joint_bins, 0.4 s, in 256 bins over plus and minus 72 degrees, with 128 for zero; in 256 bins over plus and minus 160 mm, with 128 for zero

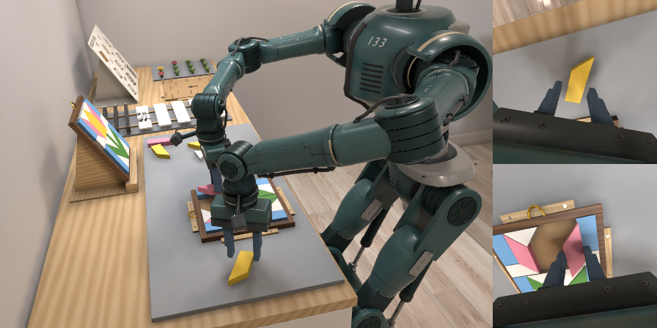R joints 84 9 -94 73 -93 83 62, 502 2 65, -2 0 -100, 3 -100 -1, 30. L joints 97 49 -115 93 -86 70 105, 491 276 58, 1 -1 -100, 89 -45 1, 43. Torso joints 373. Base. Camera 613 993 645, -17 -87 -47, -97 22 -6

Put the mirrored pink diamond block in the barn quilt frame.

128 126 128 126 127 128 130 0 128 128 128 128 128 128 128 101 128 128 128 128
